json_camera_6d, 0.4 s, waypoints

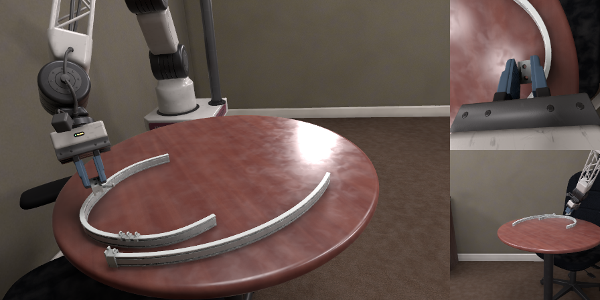R -255 57 592, 35 93 -8, -87 29 -39, 19. Camera 1134, -10 -90 -43
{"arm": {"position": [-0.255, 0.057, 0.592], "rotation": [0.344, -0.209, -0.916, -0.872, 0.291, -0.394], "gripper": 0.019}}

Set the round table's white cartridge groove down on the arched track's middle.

{"arm": {"position": [-0.281, 0.090, 0.572], "rotation": [0.279, -0.171, -0.945, -0.916, 0.247, -0.316], "gripper": 0.013}}
